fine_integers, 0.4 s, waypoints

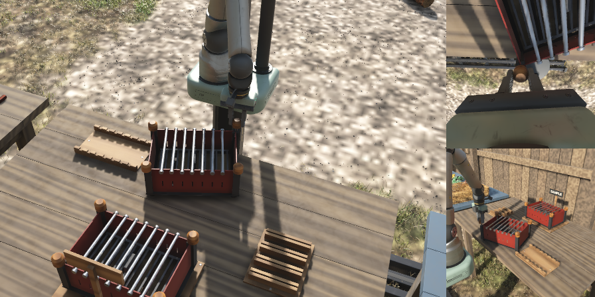R 335 195 162, 0 0 -100, 13 -99 0, 31. Base. Camera 1508 587 1189, -69 -26 -68, -38 93 3
33463,19547,16197,-31336,-2080,22,3092,0,0,0

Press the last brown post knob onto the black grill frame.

33485,19638,14883,-31324,-2039,41,0,-2,-28,1
